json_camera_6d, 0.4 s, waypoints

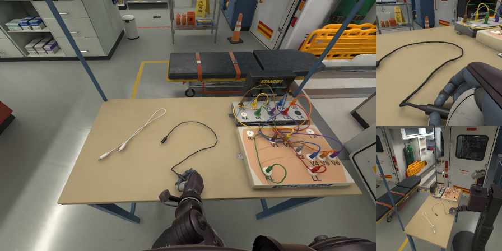R -20 179 536, -46 10 88, 67 -61 42, 4, tips 14 24 92, 16 44 92, 6 38 52, -9 36 47, -19 35 43. Base. Head -2 52. Camera 1396, 0 -62 -79
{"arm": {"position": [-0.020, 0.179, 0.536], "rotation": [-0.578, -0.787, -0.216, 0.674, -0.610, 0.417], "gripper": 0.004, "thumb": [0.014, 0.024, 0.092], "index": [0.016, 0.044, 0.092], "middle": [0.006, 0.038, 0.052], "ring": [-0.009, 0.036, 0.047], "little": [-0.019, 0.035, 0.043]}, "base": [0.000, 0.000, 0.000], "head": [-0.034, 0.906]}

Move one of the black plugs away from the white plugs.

{"arm": {"position": [-0.020, 0.177, 0.538], "rotation": [-0.580, -0.786, -0.216, 0.674, -0.611, 0.415], "gripper": 0.000, "thumb": [0.013, 0.031, 0.088], "index": [0.019, 0.032, 0.083], "middle": [0.006, 0.038, 0.052], "ring": [-0.009, 0.037, 0.046], "little": [-0.018, 0.035, 0.043]}, "base": [0.000, 0.000, 0.000], "head": [-0.034, 0.906]}
